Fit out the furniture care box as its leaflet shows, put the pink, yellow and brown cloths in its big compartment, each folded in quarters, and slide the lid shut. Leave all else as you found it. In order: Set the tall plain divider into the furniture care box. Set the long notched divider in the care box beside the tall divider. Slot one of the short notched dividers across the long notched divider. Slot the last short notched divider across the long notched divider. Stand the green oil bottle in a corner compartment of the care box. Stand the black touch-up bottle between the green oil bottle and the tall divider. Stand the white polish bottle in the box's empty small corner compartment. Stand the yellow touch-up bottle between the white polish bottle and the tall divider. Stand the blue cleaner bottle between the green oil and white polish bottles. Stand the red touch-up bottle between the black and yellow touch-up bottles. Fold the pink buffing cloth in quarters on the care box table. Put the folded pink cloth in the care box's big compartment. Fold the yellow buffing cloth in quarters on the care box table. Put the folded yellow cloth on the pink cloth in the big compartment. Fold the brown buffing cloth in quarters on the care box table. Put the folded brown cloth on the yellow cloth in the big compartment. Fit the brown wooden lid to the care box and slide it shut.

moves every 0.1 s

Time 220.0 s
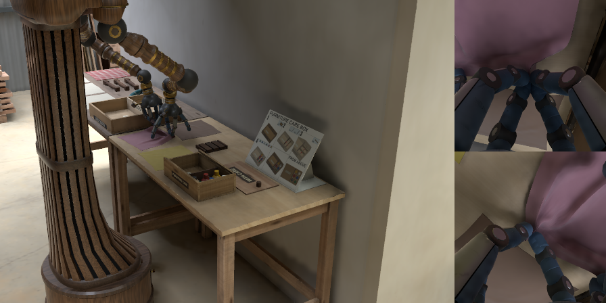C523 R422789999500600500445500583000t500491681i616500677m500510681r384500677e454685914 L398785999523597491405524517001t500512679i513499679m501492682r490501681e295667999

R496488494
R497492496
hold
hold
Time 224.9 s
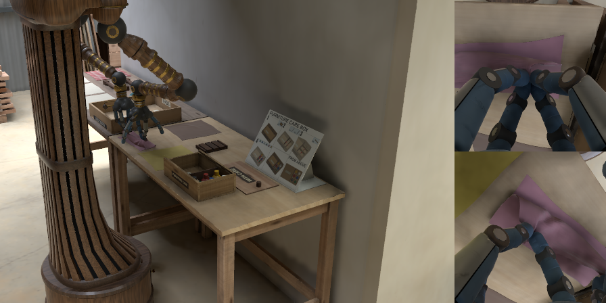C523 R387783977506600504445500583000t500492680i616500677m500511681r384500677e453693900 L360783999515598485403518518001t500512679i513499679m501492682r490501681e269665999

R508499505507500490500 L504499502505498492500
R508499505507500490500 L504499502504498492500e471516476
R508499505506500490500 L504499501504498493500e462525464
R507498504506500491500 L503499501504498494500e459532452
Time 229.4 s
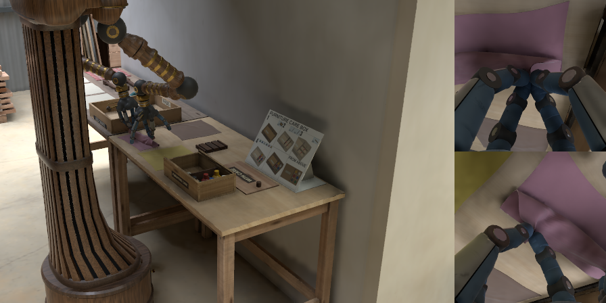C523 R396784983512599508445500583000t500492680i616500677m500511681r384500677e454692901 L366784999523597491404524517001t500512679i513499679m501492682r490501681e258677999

R487514488499501502500e494506499 L487513489497502504500
R484511487499500502500 L486510489497501505500
R483506487499500503500 L487506489497501506500
R483504487498500503500 L487505489497502506500
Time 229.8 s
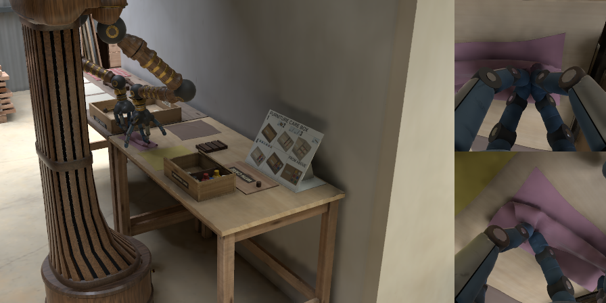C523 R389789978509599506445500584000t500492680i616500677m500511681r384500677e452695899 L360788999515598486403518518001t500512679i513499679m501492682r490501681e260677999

R485503488498500503500 L487504490497502505500e504500502
R490502492 L491502493498501504500e501501500
L497500497499500502500e502500501
Le502499502
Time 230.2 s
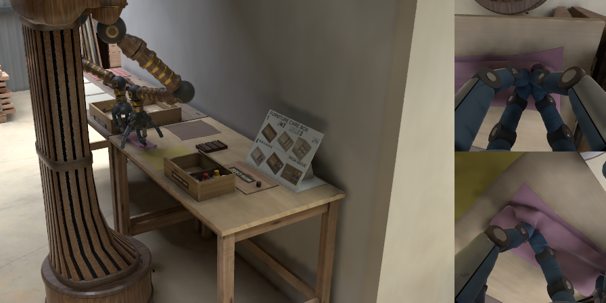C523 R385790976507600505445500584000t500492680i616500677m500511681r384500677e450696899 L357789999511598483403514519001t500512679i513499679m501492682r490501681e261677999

hold
hold
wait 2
R501499499 L500500499
hold
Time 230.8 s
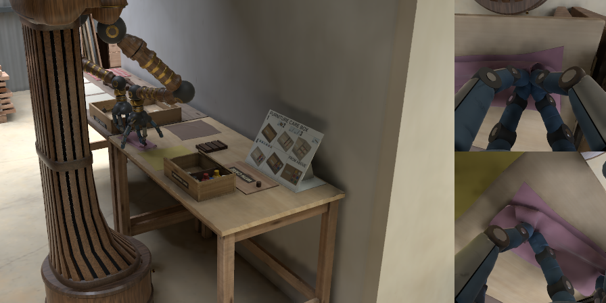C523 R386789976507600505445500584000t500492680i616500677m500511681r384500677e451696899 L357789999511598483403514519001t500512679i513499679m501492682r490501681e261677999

hold
hold
R507489504501500498500 L507488503501499497500
R514478510502499497500 L514477509503499495500
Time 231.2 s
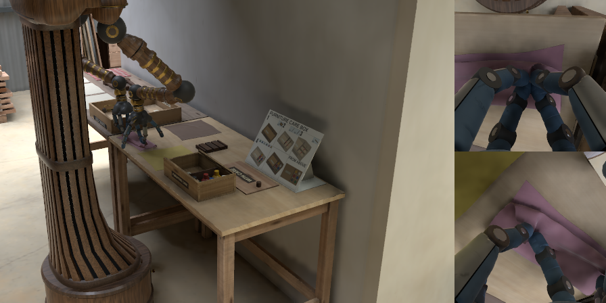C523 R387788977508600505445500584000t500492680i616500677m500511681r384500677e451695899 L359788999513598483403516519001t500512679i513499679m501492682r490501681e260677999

R517473512502499497500 L517474512504499495500
R518473511502500496500 L517474511503498495500
R518473512502500496500 L517474511503498494500r518499489
R517475513502500496500 L517475512503499494500
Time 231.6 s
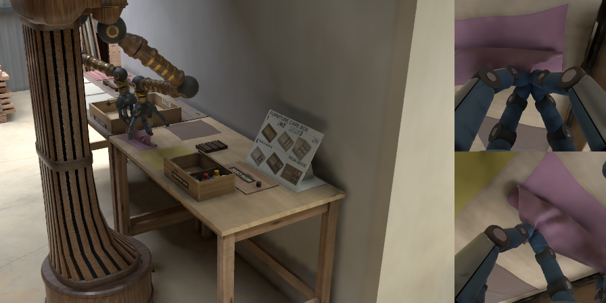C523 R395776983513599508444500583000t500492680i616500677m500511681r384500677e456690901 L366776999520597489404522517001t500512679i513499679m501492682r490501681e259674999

R520479515503500495500e510486509 L521479514504499494500
R524484517504500494500e510485509 L525484517504498494500
R527486518504500494500 L527486518504498494500
R525490517504500494500 L524489517504498494500
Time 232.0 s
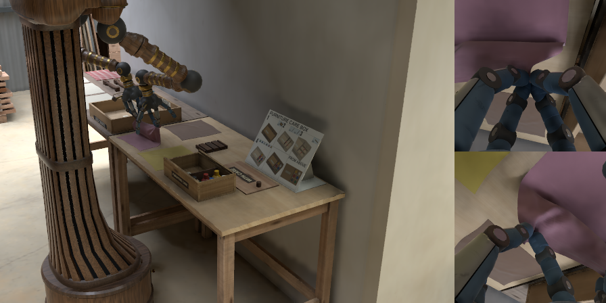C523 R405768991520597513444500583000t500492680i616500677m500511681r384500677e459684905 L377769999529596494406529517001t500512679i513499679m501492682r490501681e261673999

R511503507505500493500 L511503506504498493500
R495517495505500493500 L496517495505498493500
R484518487505500493500 L486518488504499495500e484506487
R481512485504500494500 L481512486502500497500e491494498
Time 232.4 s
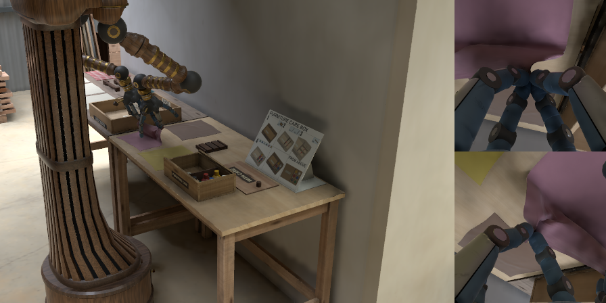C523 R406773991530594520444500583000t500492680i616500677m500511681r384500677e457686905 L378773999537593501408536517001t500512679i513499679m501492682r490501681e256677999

R481509486503500495500 L481509486
R483510486502500496500 L482509487e483504485
R485509487502500496500 L485508487
R486507488502500497500 L486507489e480513474
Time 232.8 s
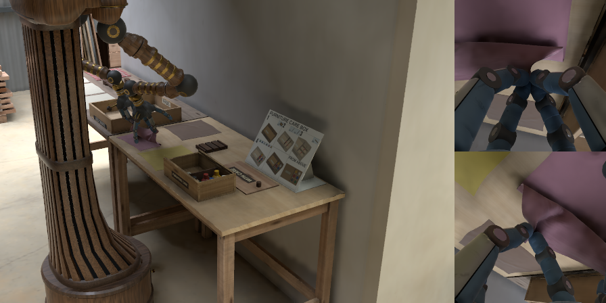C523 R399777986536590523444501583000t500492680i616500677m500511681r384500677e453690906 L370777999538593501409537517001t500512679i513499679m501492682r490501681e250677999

R487506490502500497500 L488505490500500500500e474520461
R493502494 L493502493e483516470
R498500497 L498500497e495505490
Le501501500
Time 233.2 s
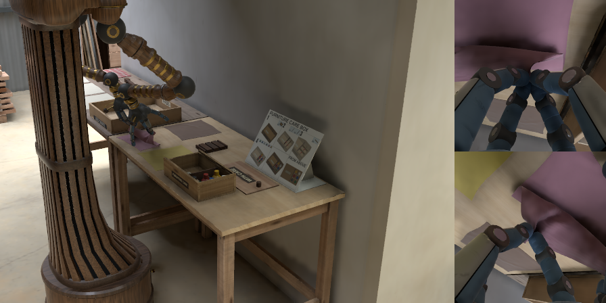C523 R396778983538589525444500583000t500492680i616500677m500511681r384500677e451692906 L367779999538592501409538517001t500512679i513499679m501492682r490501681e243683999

hold
hold
hold
hold
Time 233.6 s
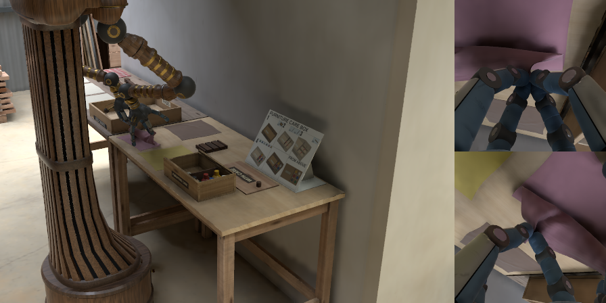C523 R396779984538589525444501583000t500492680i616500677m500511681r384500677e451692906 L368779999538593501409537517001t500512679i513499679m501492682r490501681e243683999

R499499498
L499499499
hold
hold
hold
